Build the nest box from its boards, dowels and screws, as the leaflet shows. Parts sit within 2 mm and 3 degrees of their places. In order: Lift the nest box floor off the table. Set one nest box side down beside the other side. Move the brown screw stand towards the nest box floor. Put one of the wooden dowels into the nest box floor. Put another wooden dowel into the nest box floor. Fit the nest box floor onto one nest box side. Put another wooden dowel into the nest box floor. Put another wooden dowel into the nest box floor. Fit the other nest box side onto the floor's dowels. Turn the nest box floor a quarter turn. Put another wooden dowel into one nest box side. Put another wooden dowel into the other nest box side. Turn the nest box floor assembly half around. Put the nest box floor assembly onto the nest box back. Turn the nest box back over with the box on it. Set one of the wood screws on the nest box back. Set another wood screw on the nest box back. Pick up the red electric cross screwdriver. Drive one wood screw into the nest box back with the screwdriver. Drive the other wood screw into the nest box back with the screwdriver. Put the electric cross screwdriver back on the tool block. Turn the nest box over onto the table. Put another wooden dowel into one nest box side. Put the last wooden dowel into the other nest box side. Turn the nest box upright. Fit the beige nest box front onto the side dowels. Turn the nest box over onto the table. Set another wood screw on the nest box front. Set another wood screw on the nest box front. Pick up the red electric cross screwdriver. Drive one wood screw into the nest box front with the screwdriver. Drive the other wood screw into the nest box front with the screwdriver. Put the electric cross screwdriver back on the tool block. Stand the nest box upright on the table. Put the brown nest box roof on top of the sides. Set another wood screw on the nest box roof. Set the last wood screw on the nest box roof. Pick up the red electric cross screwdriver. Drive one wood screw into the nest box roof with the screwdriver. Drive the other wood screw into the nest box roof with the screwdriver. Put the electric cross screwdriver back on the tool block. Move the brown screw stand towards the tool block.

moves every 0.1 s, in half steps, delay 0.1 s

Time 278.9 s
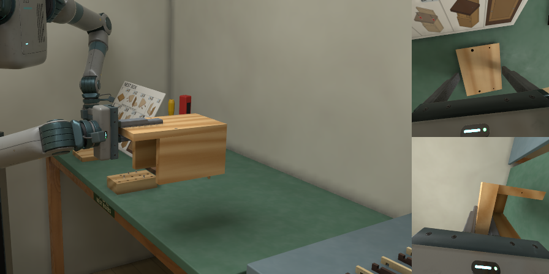C514 R475571566583501556499600500018e340590552 L391642753507599490552487416128e383516821

Re507506511 L504516491507500505500
Re507506511 L504514491516500509500
Re507506511 L501512496521500512500
Re507504511 L499510496519500510500
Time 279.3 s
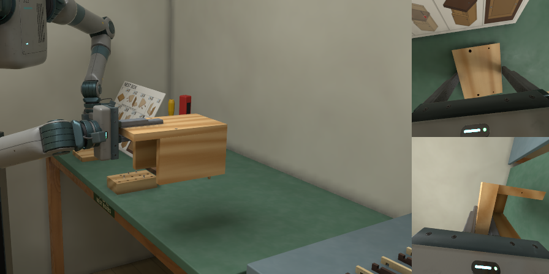C514 R475571566583501556499600500018e340590552 L392646752505600492553491416128e388520819

Re507504511
Re506504509
Re506506509
Re506506509 L498498500
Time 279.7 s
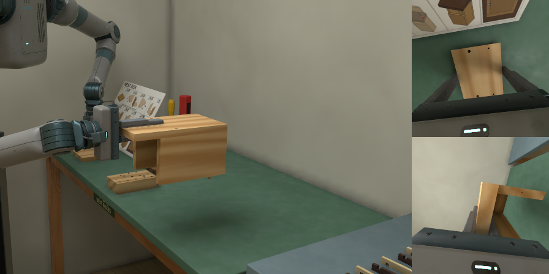C514 R476571566583501556499600500018e340590552 L392647751500600500553500415128e393524815

Re507506511 L498498500500500500460
Re507504511 L498498500500500500460
Re507504511 L498498500500500500490
Re507504511 L498498500500500500490
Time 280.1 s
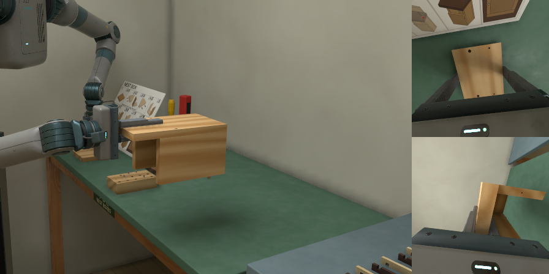C514 R475571566583501556499600500018e340590552 L392647751500600501553500415124e393524815

R496492501e507506511 L498498498500500500490
Re506506509
Re506506509
Re506504509 L498498500
Re507504511
Re507504511
Re507506511
Re507506511
Re507506511
Re507504511
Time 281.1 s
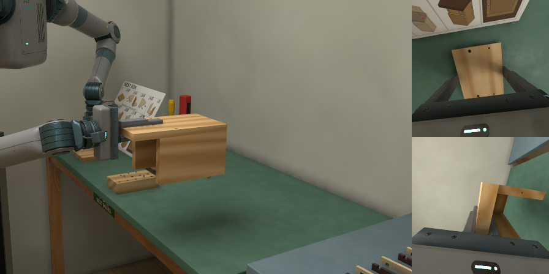C514 R475571566583501556499600500018e340590552 L392647751500600501553500415124e393524815

Re506504509
Re506506509
Re506506509
Re507506511
Re507504511
Re507504511 L498492500
Re507504511 L498468498
Re507506511 L502444500500502500500
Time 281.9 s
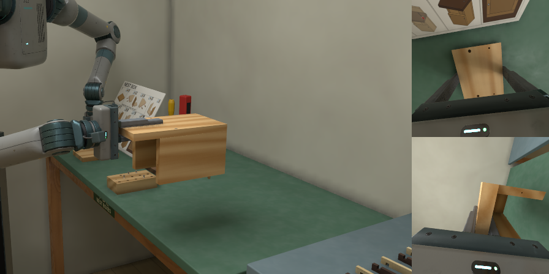C514 R475571566583501556499600500018e340590552 L392647751500600501553500415124e393524816

Re506506509 L515432501500508500500
Re506506509 L536432496498516500500
Re506504509 L568442475500528500500
Re507504511 L594452444500536500500
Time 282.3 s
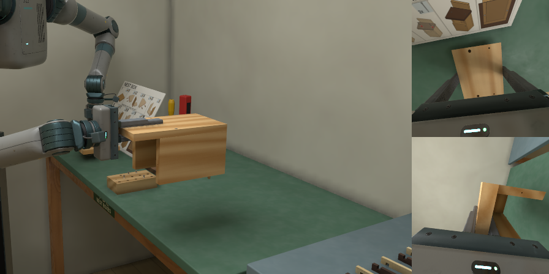C514 R475571566583501556499600500018e340590552 L394638751500600500550500413124e391518818

Re507504511 L606458413500540500500
Re507506511 L603458391500540500500
Re507506511 L590452378500540498500
Re506506509 L578446370500538498500
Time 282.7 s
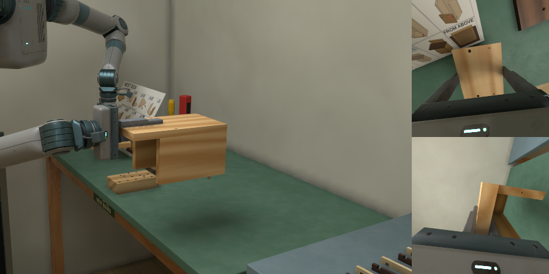C514 R475571566583501556499600500018e340590552 L410631740500600500531500405124e405519812

Re506504509 L564440365500538498500
Re506504509 L555438361500538500500
Re508504510 L545432359500540500500
Re508506510 L538432356500540500500
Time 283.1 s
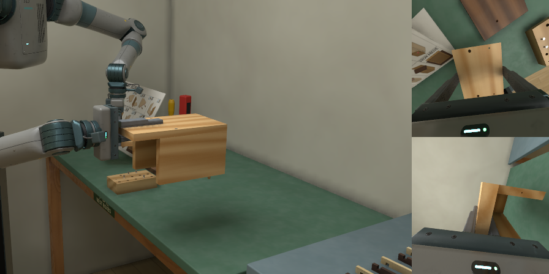C514 R475571566583501556499600500018e340590552 L423621716500600501507500400124e432521791

Re508506510 L538438356498542500500
Re508506510 L544450355498542500500
Re508504510 L556468356498542498500
Re508504510 L567482358500542498500
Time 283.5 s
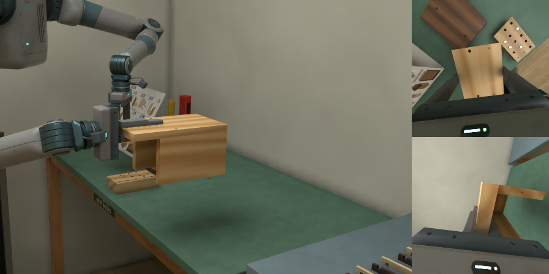C514 R475571566583501556499600500018e340590552 L429612696500600500487500401124e446519774

Re508504510 L576496360500542498500
Re508506508 L582506361500542500500
Re508506508 L582514363498540500500
Re508506508 L582518363498540498500
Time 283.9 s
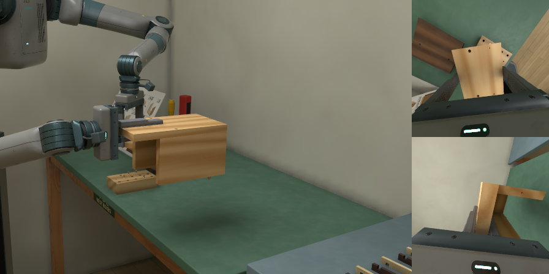C514 R475571566583501556499600500018e340590552 L441611673500600501464501407124e457516751

Re510504510 L583524367498540498500
Re510504510 L581532367498542498500
Re510504510 L580544372498542498500
Re510506510 L579554374497544497500
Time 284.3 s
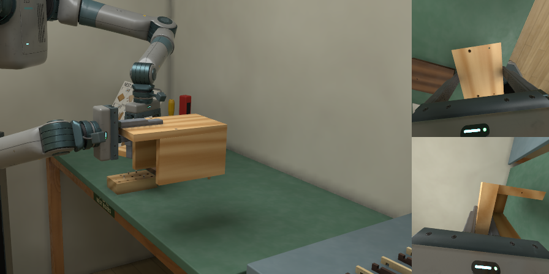C514 R475571566583501556499600500018e340590552 L457616648499600501441500419124e461518723

Re510506510 L574568381497544497500
Re510506510 L567580395497544497500
Re510504510 L552592419499538496500
Re510504510 L535592445499532496500
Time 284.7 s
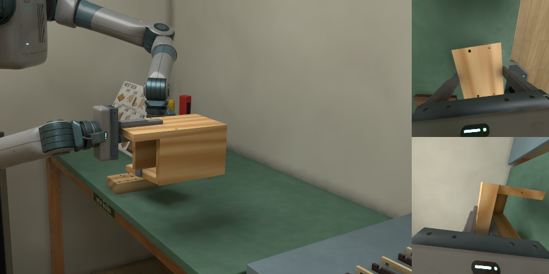C514 R475571566583501556499600500018e340590552 L469628628499600500423499436124e458526703

Re510504510 L520584471499522496500
Re510506510 L510570490
Re510506508 L502560502500506498500
Re510504508 L499550504
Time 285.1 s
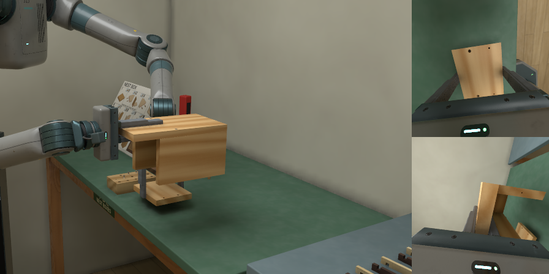C514 R475571566583501556499600500018e340590553 L472640622500600500416500446124e454533696

Re510504508 L499532504
Re510504510 L497516505
Re510506510
Re510506510
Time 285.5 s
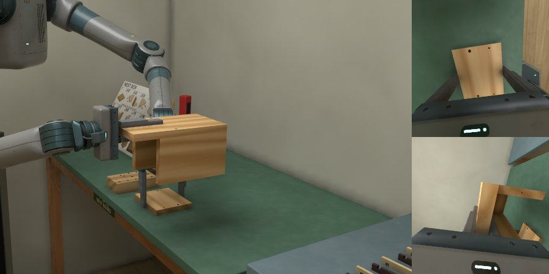C514 R475571566583501556499600500018e340590552 L473647622501600500415500447124e452537694

Re510504510
Re510504510
Re510504508
Re510506508 L498498502500500500510
Re510506508
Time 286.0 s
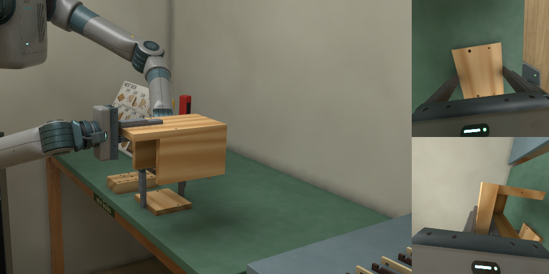C514 R475571566583501556499600500018e340590552 L473647622501600500416500447127e452537694

Re510504510
Re510504510 L497480503
Re510504510 L497454503
Re510506510 L497426505500492500500
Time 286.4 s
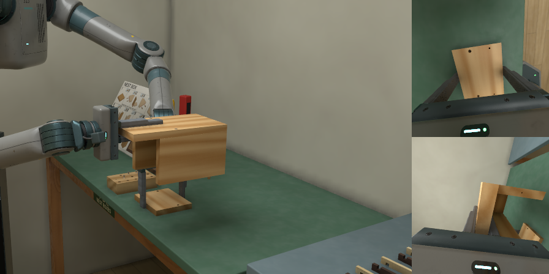C514 R475571566583501556499600500018e340590552 L473647622500600500415500447128e452537694

Re510504508 L497406507500480500500
Re510504508 L494390511500462500500
Re510504508 L492372518500444500486
Re510504510 L490358527500432500500
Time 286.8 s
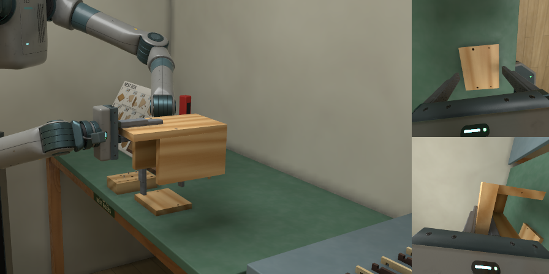C514 R475571566583501556499600500018e340590552 L472631623501600500423501436128e458526700

Re510506510 L487350532500424502473
R489482517e503506512 L485348536500422502500
R480470537e491508516 L485350536500420502484
R465478571e471514535 L486356538500420502500
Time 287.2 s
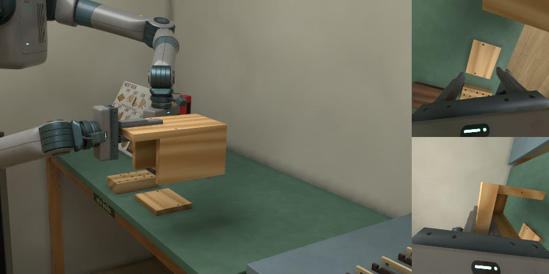C514 R475570566583501556499600500018e339590553 L471608628501600500455500410082e462512710

R447502604e451522564 L484362538500420502485
R435538625e435530594 L484372540500420500500
R431562634e429530612 L484380538500422500485
R433580632e428526620 L485398536500422500500
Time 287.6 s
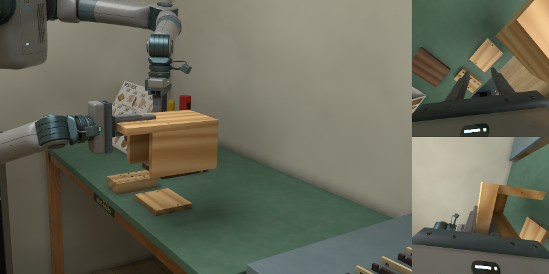C514 R467573582584501555499600499018e328594564 L469586633501600500499500400051e464499718

R436592627e431518624 L489416533500422502460
R442602615e439512620 L490448527500428502460
R447610604e449506614 L492480520500436502481
R457608583e466504596 L493500514500454500500
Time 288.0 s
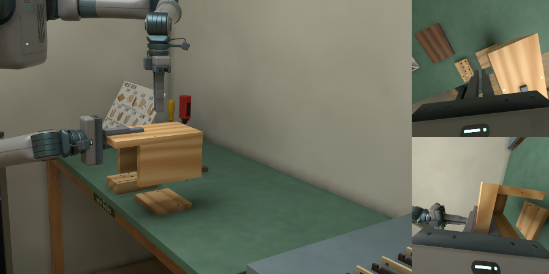C514 R457589601583500555500600500018e317596583 L467574638500600500540500408000e464493722

R471596556e485504571
R482570531e498504546 L497502505
Re504504526
L503512493
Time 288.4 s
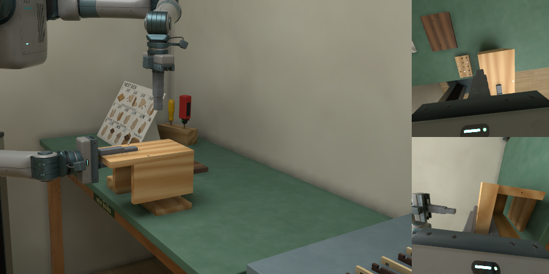C514 R453603610583500556500600500018e314596591 L467574639500600500554500416000e464493723

L510532479
L519552467
L525566457
L528570453
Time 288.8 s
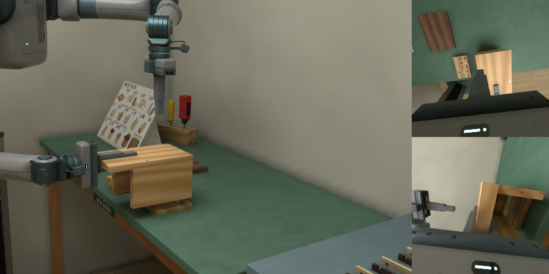C514 R453606610583501556499600500018e314596592 L469580636500600500554500416000e464498718

L528572453
R498492502 L527568455
L525566457
L519550467
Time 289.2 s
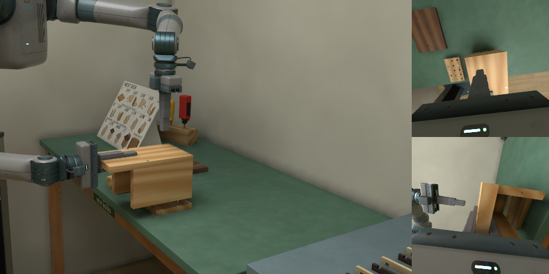C514 R453606610583501556499600500018e314596592 L474592628500600501554501416000e463507709

hold
L503510493
hold
hold
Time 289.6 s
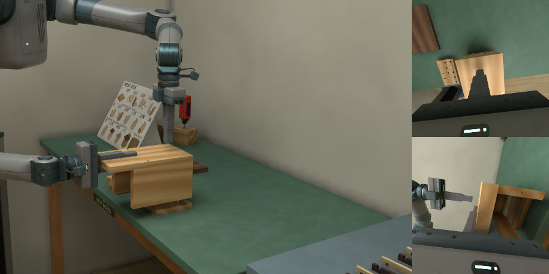C514 R453606610583501556499600500018e314596592 L476597625500600501554500416000e462510706

hold
hold
hold
hold
R498490502
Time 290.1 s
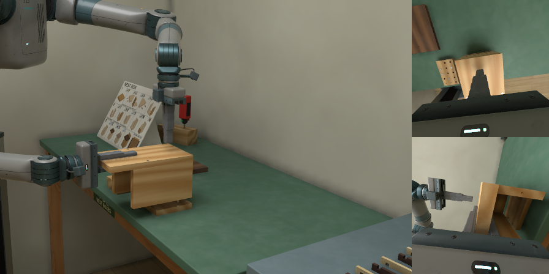C514 R453606610583501556499600500018e314596592 L476597625500600500554500416000e462510706

hold
hold
hold
R498500502503500493500 L498508502
R497506505503502493500 L497518503
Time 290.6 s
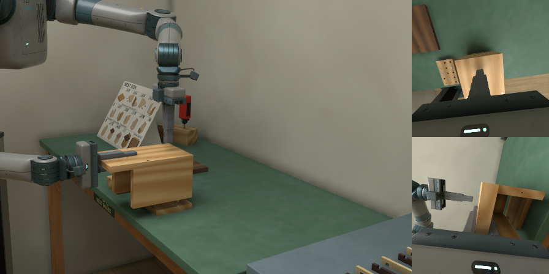C514 R453606610583501556499600500018e314596592 L476597625500600500554500416000e462510706

R497512505 L497526503
R497512505 L497526503
R498512502 L497520503
R498508502
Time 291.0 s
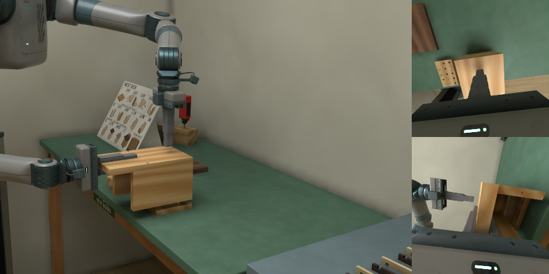C514 R453608611584500555500600500018e314596594 L476601625500600500554500416000e462513706

R498504502
hold
hold
R501498504502500498500
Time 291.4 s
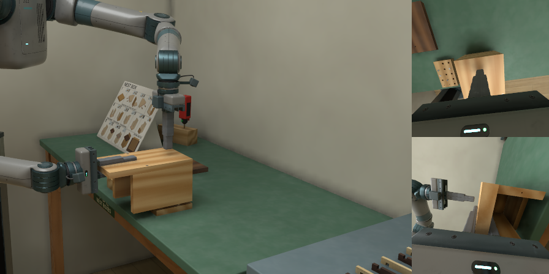C514 R453610610583499555501600501018e315597595 L476602625500600500554500416000e462513706

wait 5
L499496504
hold
hold
L498514502
L498530502
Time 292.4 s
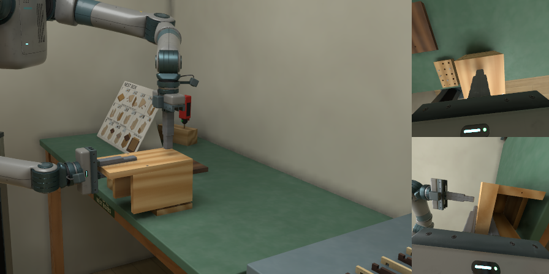C514 R453610610583499555501600501018e315597595 L476602625500600500554500416000e462513706

L498542502e494522491
L498540502
R499500504 L497536503
R498502502 L496534501
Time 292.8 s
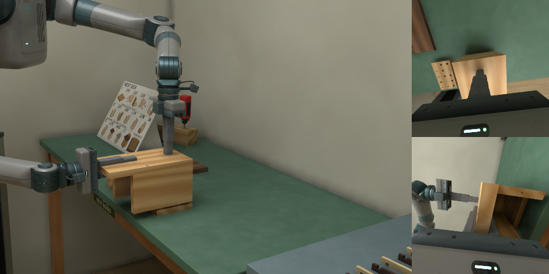C514 R453610610584499555501600501018e315596595 L477607625501600500554500416000e461516705

L494542501498500502500
L496548501
L494546501
L494546501
